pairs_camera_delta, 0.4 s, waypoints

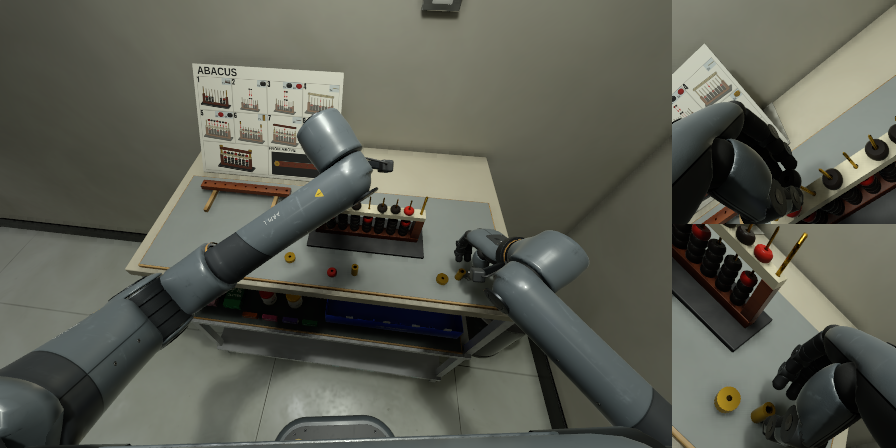R 284 90 642, 0 61 79, -5 -79 61, 27, tips 17 25 124, 25 68 125, 6 68 125, -13 40 66. L 18 -81 638, 0 61 79, -12 79 -61, 16, tips 17 -30 123, 25 -62 125, 6 -62 125, -13 -41 61. Camera 634, 0 -62 -79

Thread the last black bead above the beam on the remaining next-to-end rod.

R: position x=+0 y=+0 z=+0 grip=+1 thumb thumb_x=+0 thumb_y=+0 thumb_z=+0 index index_x=+0 index_y=+0 index_z=+0 middle middle_x=+0 middle_y=+0 middle_z=+0 ring ring_x=+0 ring_y=+0 ring_z=+0 | L: position x=-1 y=+17 z=+22 grip=-15 thumb thumb_x=+0 thumb_y=-6 thumb_z=-1 index index_x=+0 index_y=+2 index_z=-1 middle middle_x=+0 middle_y=+2 middle_z=-1 ring ring_x=+0 ring_y=+0 ring_z=+0
